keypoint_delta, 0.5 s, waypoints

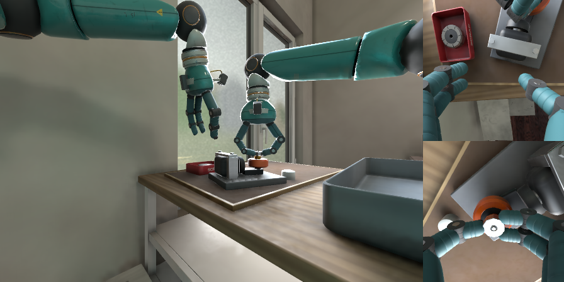R 124 42 431, 0 100 0, -97 0 24, 14, tips 0 -18 129, 12 14 130, -12 13 131. L -15 -27 407, 13 95 27, 50 17 -85, 64, tips 0 41 146, 12 -40 146, -12 -41 147. Base. Head 8 0. Camera 114, 0 0 100, 100 0 0

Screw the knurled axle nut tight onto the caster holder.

R499499497472500490529500513t500511494i500491496m500491496 L500500500502501495498499503t500500500i500500500m500500500 B500500500
